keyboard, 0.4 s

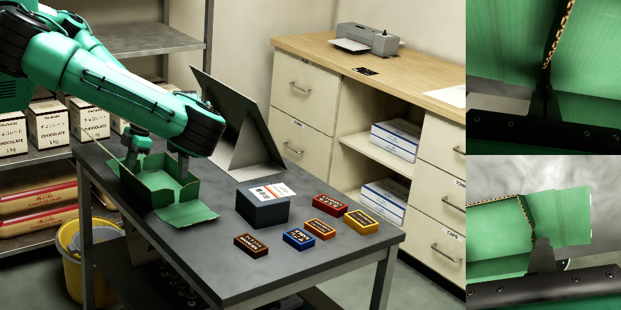R -91 805 1605, 0 100 1, 53 1 -85, 0. L -273 891 1785, -26 95 -17, 54 0 -84, 2. Base. Camera 1763, 3 42 91, 100 -6 0

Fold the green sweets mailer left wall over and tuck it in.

R> d49 f14 s78 L> x2
